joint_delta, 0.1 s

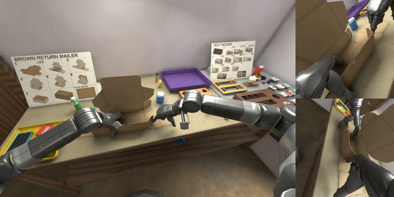R joints 72 62 -82 117 73 -50 -8, 432 -194 26, 8 -10 -99, 48 87 -5, 71, tips 15 -12 123, 16 104 124, 6 43 75, -10 40 66, -21 39 60. L joints 58 35 -67 112 42 -70 43, 463 50 18, -3 -7 -100, -88 48 0, 96, tips 16 8 123, 21 -104 125, 4 -106 125, -13 -107 122, -28 -105 102. Torso joints 248. Base. Camera 109 -21 539, 71 -18 -69, -23 -97 2

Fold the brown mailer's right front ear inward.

R516424509387636465376499t500500500i500501500m500500500r500500500l500500500 L502490492468533493482500t499500501i500498499m499490500r500500500l500500500 B500500500
